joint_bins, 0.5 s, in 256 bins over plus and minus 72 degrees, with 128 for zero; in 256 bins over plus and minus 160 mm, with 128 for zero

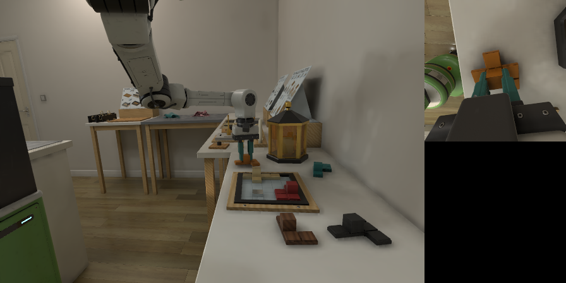R joints -113 59 87 75 -59 -85 -67, 515 485 34, 0 0 -100, 97 25 0, 26. Torso joints 570. Base. Camera 544 -391 296, -18 96 -22, 98 17 -5

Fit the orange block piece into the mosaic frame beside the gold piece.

125 138 133 146 118 122 169 0 128 128 128 128
